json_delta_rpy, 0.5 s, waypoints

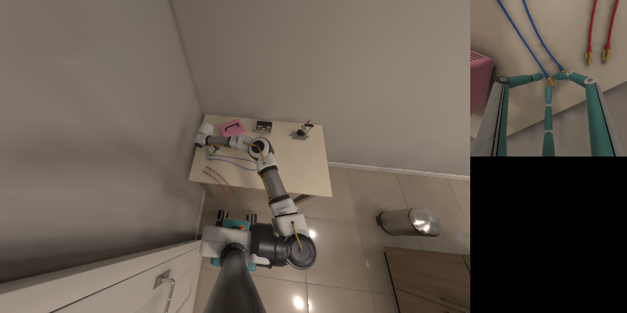R 558 243 36, 0 4 -100, -46 89 3, 28, tips 0 -20 200, 17 10 200, -18 10 200. Camera 62 6 1076, 43 5 -90, 11 -99 0

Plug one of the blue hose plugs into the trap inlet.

{"arm": {"position": {"x": 1.4, "y": -1.6, "z": -1.1}, "thumb": {"thumb_x": 0.0, "thumb_y": 0.4, "thumb_z": 0.1}, "index": {"index_x": 0.3, "index_y": 0.2, "index_z": 0.1}, "middle": {"middle_x": -0.1, "middle_y": 0.6, "middle_z": 0.2}}}
